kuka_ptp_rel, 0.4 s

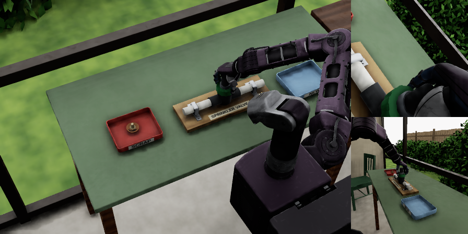R joints 114 48 -135 106 62 -36 63, 543 -194 96, -1 0 -100, 98 21 -1, 53, tips 11 7 104, 18 72 105, 3 72 105, -11 66 102, -24 68 91. Torso joints 665. Base. Camera -408 508 1388, 55 -30 -78, -49 -87 -2

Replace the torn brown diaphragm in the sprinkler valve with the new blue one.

PTP_REL {A1 -5.64, A2 -8.82, A3 8.26, A4 -1.55, A5 0.68, A6 -31.79, A7 39.38}
GRIP(38.2)
SET_thumb({thumb_x 0.4, thumb_y -13.2, thumb_z 4.1})
SET_index({index_x -0.5, index_y 7.2, index_z 1.7})
SET_middle({middle_x 0.2, middle_y 3.4, middle_z 1.6})
SET_ring({ring_x 0.8, ring_y 2.8, ring_z 0.2})
